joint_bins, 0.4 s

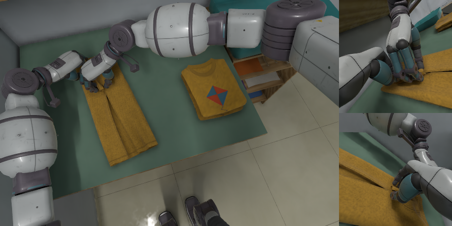R joints 72 23 -89 77 98 -37 -49, 675 115 37, 5 14 -99, 7 99 14, 24, tips 21 36 154, 30 80 155, 5 80 155. L joints 32 19 -12 80 70 -59 -60, 752 140 47, 25 -32 -92, -51 76 -40, 0, tips 22 -48 154, 27 -66 156, 6 -58 154. Torso joints 554. Base. Camera 212 43 721, 34 -17 -93, -42 -91 2

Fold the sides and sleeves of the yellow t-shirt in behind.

127 127 128 127 128 128 127 22 128 135 128 128 123 128 128 122 128 128 128 128 128 128 128 128 0 128 128 128 128 128 128 128 128 128 128 128 128 128
